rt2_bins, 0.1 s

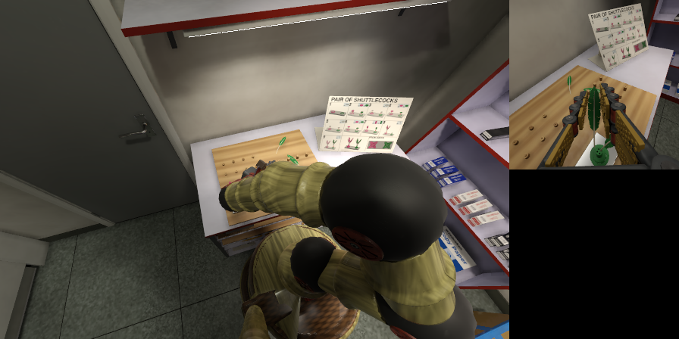R 400 -62 239, 46 -76 -47, -85 -52 -1, 21. Camera 36 169 898, 49 -19 -85, -35 -94 0

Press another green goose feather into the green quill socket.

0 127 129 124 124 127 136 223
